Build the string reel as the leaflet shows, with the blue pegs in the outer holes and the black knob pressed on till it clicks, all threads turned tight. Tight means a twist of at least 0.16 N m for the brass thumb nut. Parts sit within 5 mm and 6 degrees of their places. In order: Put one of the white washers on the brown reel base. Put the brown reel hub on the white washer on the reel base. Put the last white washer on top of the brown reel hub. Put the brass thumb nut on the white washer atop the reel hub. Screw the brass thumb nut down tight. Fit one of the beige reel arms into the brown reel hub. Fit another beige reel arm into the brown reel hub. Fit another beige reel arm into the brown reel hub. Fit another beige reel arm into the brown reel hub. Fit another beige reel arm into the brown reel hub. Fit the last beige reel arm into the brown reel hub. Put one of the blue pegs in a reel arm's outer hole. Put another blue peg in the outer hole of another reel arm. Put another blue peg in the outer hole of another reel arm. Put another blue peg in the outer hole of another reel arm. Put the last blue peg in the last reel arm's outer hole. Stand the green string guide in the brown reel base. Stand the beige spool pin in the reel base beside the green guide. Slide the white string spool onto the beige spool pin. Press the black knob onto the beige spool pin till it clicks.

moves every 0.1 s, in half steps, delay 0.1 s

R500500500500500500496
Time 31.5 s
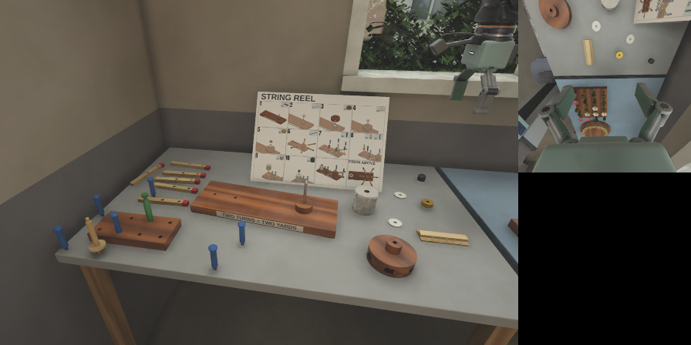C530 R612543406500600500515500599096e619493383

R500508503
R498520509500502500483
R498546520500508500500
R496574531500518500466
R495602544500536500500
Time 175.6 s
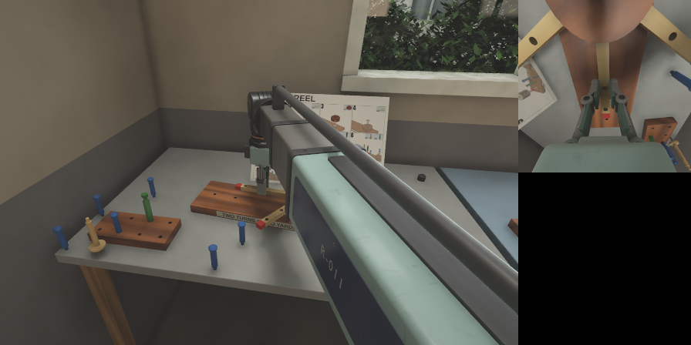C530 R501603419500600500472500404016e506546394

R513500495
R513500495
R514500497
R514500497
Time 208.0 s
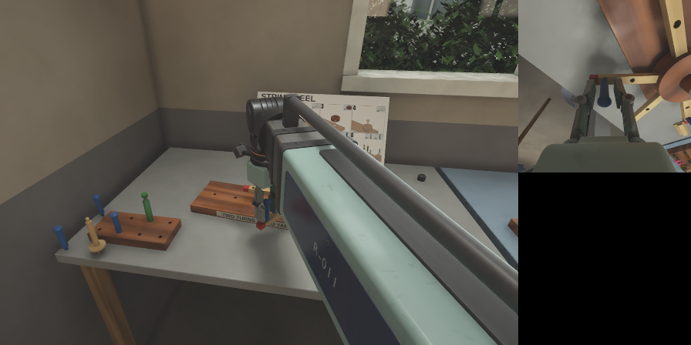C530 R503595385501600501573498568031e508540360

R494384500
R480390501500502500500
R443418500500506500500
R404448502500514500500
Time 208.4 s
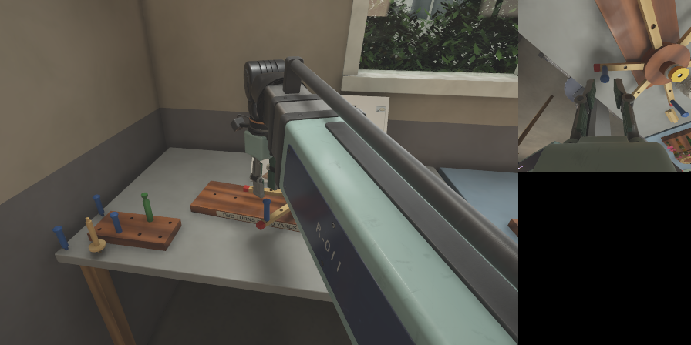C530 R501579386501600502573498568031e507528361

R366482502499526501500
R347506504499536501500
R339524502499546501500
R336532502500550503500
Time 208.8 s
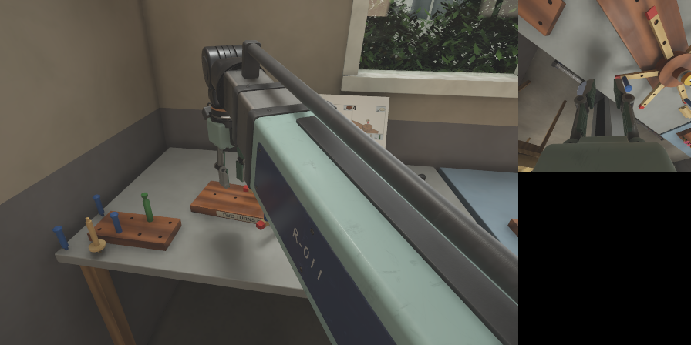C530 R481576386502600501582498557031e492523362

R336534502500552503500
R337536503500554503500
R337538503500554503500
R337538503500554503500
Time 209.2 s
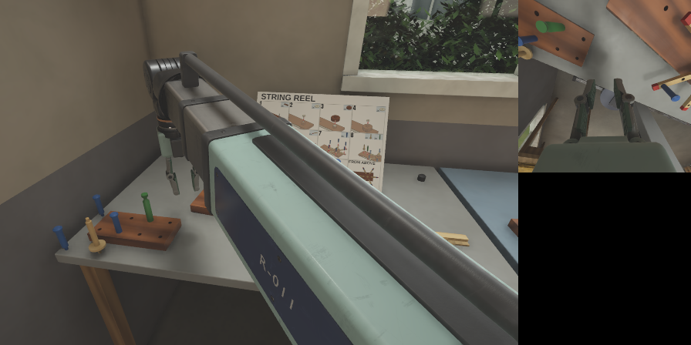C530 R454582386501600501595498530031e469527364

R339538502500550503500
R342538502497544503500
R357534502499534501500
R376530503499524501500
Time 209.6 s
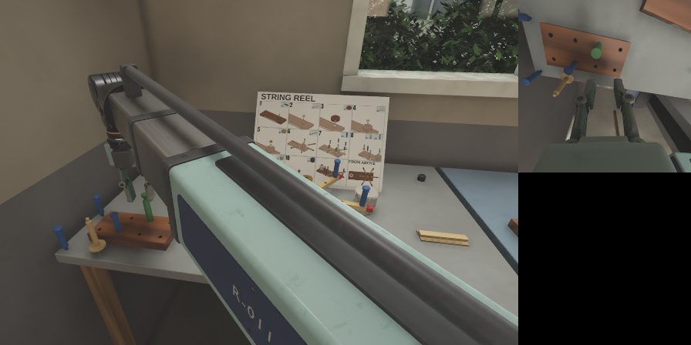C530 R428588387501600500600499503031e446532367

R407522502
R435514500
R465508500
hold
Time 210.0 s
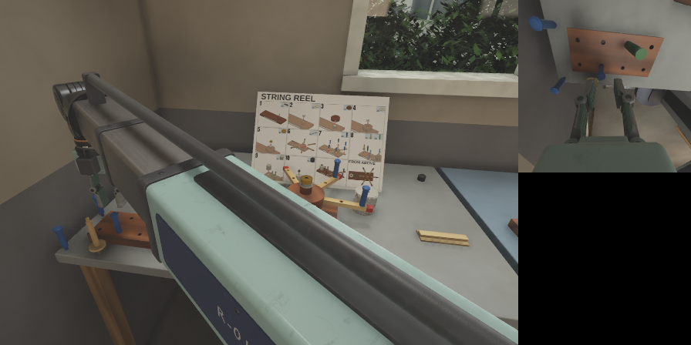C530 R413591387501600500600499495031e430536369

hold
hold
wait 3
R501512501
R501528501
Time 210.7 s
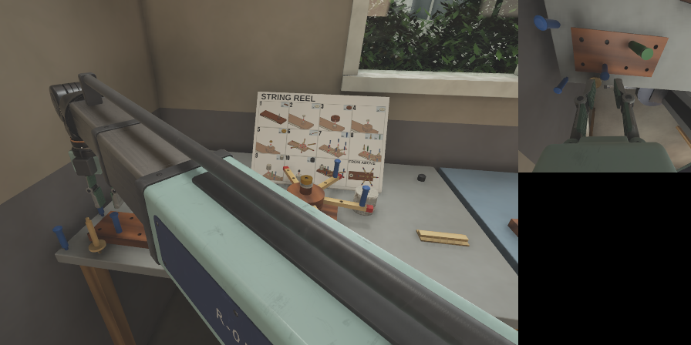C530 R412592387500600500600500496031e428536369

R500554503
R500574503
R500584503
R501582501
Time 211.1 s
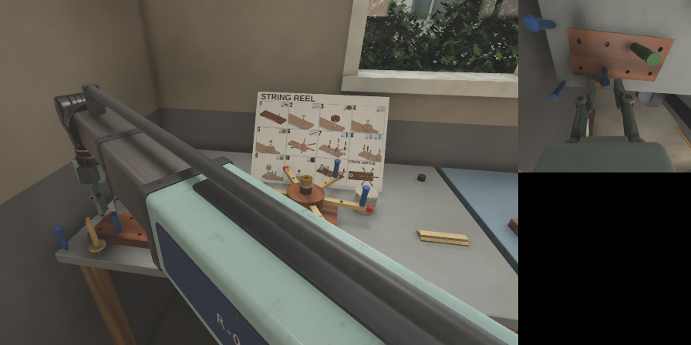C530 R412598387500600500600500496031e429542369

R500564500
R500544500
R500524500
hold
